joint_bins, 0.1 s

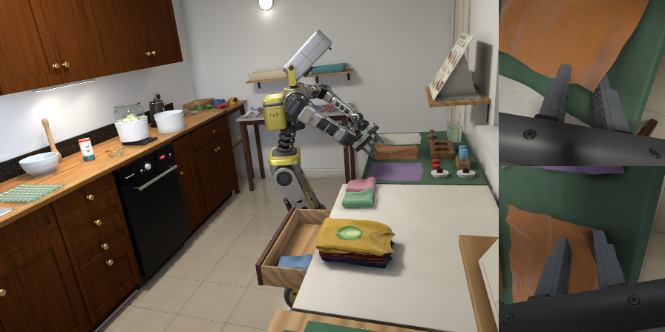R joints 50 -11 -89 73 7 -105 170, 442 60 825, 62 -37 -70, -77 -12 -62, 24. L joints 76 63 -113 95 -89 12 95, 503 263 826, 53 -45 -72, -73 19 -65, 24. Torso joints 435. Base. Camera 104 -1982 1501, -17 94 -31, 98 13 -14

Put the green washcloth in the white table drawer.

124 128 131 129 122 126 125 55 128 130 128 130 126 128 129 55 128 128 128 128
